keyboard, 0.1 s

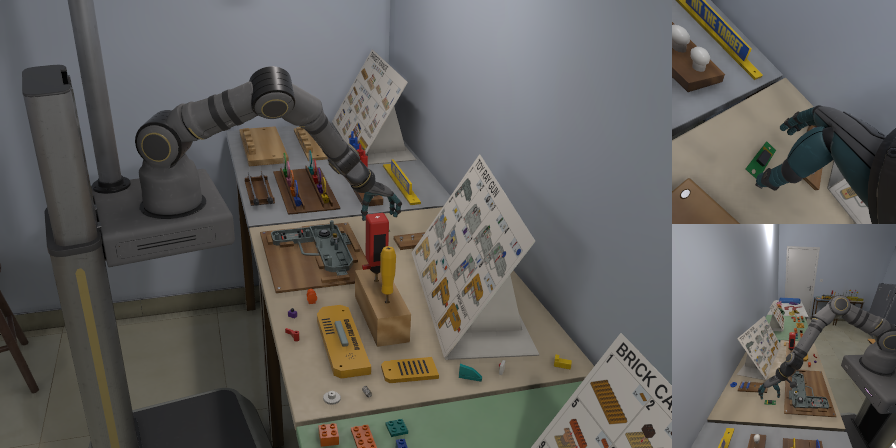R 106 852 1684, -3 99 11, 95 -1 30, 68, tips 12 0 105, 20 79 106, 5 83 106. Base. Camera 901, 0 46 89, 100 1 0

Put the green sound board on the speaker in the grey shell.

> q6 x18 thumb 0 3 0 index 0 -3 0 middle 0 -4 0
